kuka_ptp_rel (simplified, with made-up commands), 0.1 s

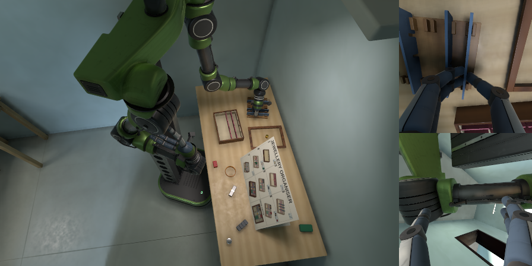R joints 7 -43 129 0 104 0, 67 -219 1421, -76 9 64, -63 8 -77, 126, tips 0 -75 146, 12 74 147, -12 74 147. L joints 33 2 70 35 -88 62, 397 356 839, -1 4 -100, 19 -98 -4, 1, tips 0 9 146, 12 -9 147, -12 -9 147. Torso joints 841. Base. Camera 355 -552 2184, -18 43 -88, 95 30 -4

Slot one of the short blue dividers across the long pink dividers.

L: PTP_REL {A1 -0.02, A2 -0.46, A3 1.61, A4 -0.02, A5 -0.94, A6 0.67}
L: GRIP(0.0)
L: SET_thumb({thumb_x 0.0, thumb_y -8.8, thumb_z -4.7})
L: SET_index({index_x 0.0, index_y 4.9, index_z -2.7})
L: SET_middle({middle_x 0.0, middle_y 5.1, middle_z -3.5})
